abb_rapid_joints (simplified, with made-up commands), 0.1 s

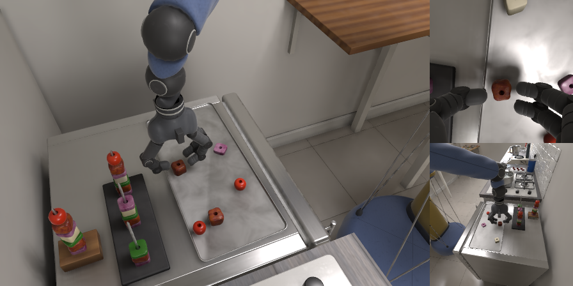R joints 96 24 -119 77 -65 11 -45, 899 -175 886, 0 0 -100, -99 -15 0, 40, tips 0 -32 158, 15 30 160, -15 30 160. Torso joints 777. Camera 971 361 1548, -20 -64 -74, -95 31 -1
MoveAbsJ [95.8,24.0,-119.2,77.0,-64.8,10.7,-44.7], v10, fine, tool0;
g_MoveTo 40.3;
Set_thumb [0.0,-32.4,158.4];
Set_index [15.2,30.4,160.2];
Set_middle [-15.2,30.5,159.8];
Set_torso [777.0];

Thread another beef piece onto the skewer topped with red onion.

MoveAbsJ [95.1,23.6,-120.2,76.5,-63.2,10.5,-44.5], v150, fine, tool0;
Set_index [15.2,30.5,160.1];
Set_middle [-15.2,30.3,159.7];
